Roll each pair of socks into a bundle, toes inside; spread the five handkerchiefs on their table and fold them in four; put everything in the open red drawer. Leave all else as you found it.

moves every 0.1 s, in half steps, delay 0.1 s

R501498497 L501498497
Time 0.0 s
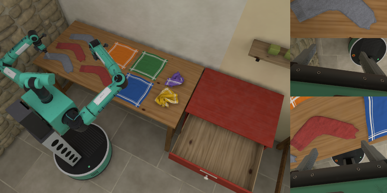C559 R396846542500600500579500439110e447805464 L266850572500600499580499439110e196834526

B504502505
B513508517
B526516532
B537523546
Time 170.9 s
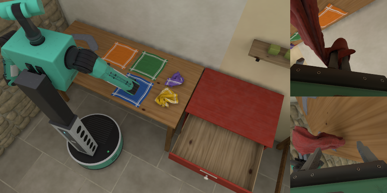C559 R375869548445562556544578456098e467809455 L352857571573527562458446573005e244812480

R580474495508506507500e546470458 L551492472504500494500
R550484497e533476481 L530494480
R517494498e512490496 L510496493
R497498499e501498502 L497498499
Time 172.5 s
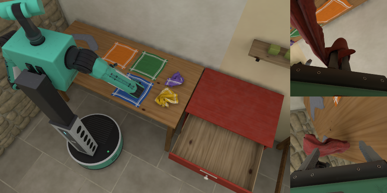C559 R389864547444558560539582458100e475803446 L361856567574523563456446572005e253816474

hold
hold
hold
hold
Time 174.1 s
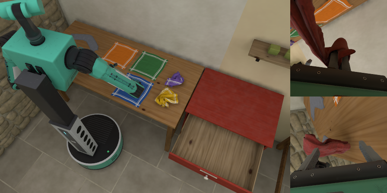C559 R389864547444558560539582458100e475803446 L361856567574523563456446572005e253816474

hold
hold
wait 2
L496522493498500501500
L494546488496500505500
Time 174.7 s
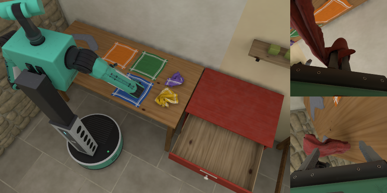C559 R389864547444558560539582458100e475803446 L361856567574523563456446572005e253816474

L493548486495498507500
L492540484495498507500
L492532480496500505500
L491524478495500503500
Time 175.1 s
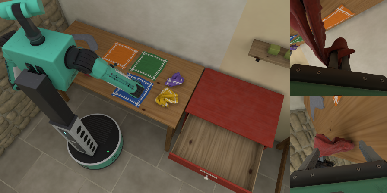C559 R389864547444558560539582458100e475803446 L359866564573529562458446573005e254817472

L491520478496500505500
L492518475497500504500
L492516471496500502500
L491512469496500502500
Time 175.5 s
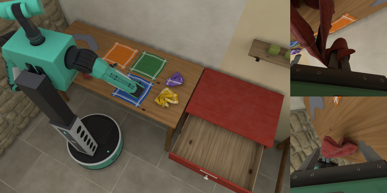C559 R389864547444558560539582458100e475803446 L357871559572533561460447575005e253816469

L489508465497500504500
L490506467497500504500
L495502478
hold
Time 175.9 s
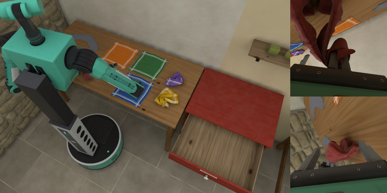C559 R389864547444558560539582458100e475803446 L355873552571536560462448576005e252815464

hold
hold
hold
hold
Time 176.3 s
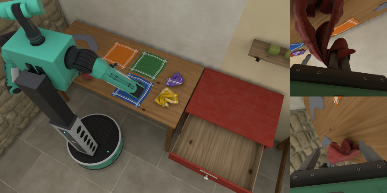C559 R389864547444558560539582458100e475803446 L355873551571536560462448577005e252814463

hold
hold
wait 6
L499498498495496498500
L499498498473486478500
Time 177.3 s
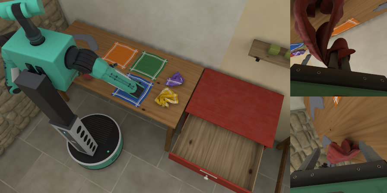C559 R389864547444558560539582458100e475803446 L355873551571536560462448577005e252814463

L499498498450476456500
L499500498440470448500
L499498498439468446500
L501498497439468446500
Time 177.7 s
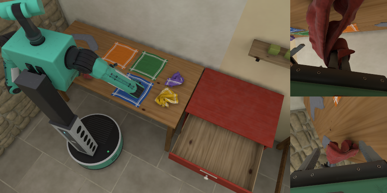C559 R389864547444558560539582458100e475803446 L355873551571536560440486579005e252814463

L500498496440470448500
L501498497440470448500
L499498498439470446500e490498516
L499498498439470446500e485498523
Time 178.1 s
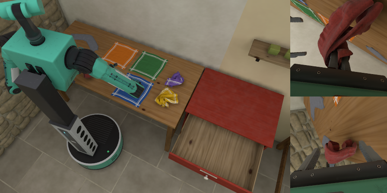C559 R389864547444558560539582458100e475803446 L356873551571536561430545555005e252814463

L497498499436468445500e481496525
L499498498440470450500e480496531
L499500498465482471500
L499498498488494490500
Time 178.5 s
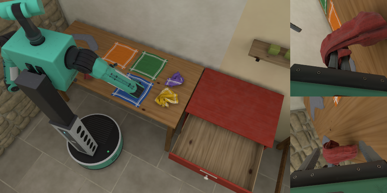C559 R389864547444558560539582458100e475803446 L355873551570536561448585509005e248813469

hold
L499498498
hold
hold
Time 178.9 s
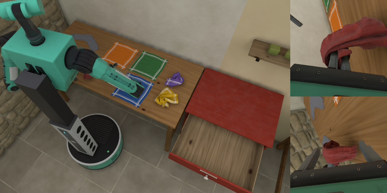C559 R389864547444558560539582458100e475804446 L355873551570536561452588504005e248813469

hold
hold
hold
hold
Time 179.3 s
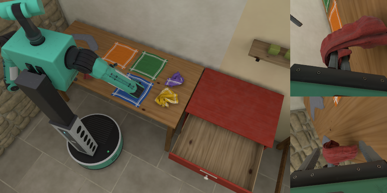C559 R389864547444558560539582458100e475804446 L355873551570536561452587504005e248814469

hold
hold
hold
hold
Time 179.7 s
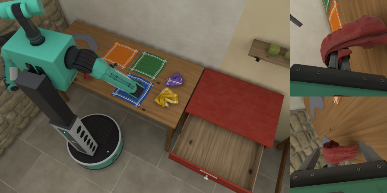C559 R389864547444558560539582458100e475804446 L355873551570536561452587504005e248814469

hold
hold
hold
hold
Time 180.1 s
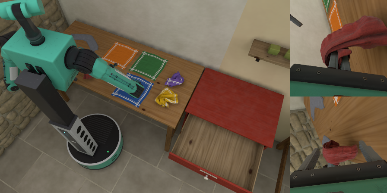C559 R389864547444558560539582458100e475804446 L355873551570536561452587504005e248814469

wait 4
L499500498498500501500e497498504
L499500498495498498500e502500499
L499498498482492487500e512504480
L499498498468484473500
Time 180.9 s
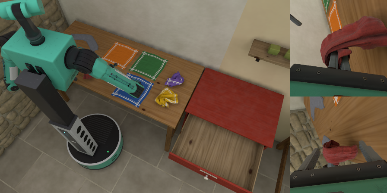C559 R389864547444558560539582458100e475803446 L355873551570538561453588500005e248813469

L499496498463480467500
L497498499460480466500e511502486
L499498498460480466500
L500498500459478465500
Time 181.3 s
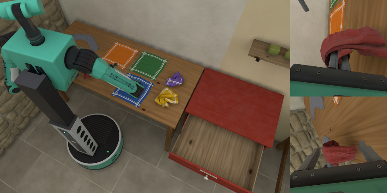C559 R389864547444558560539582458100e475803446 L355873551570538560476592470005e251814464

L499498498459478465500
L499498498462480465500
L499498498462480465500
L499498498460480466500
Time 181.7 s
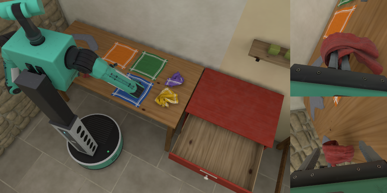C559 R389864547444558560539582458100e475803446 L355873551570538561507581442005e252814463

L499498498460480466500
L497498499464482469500
L497500499478488480500
hold
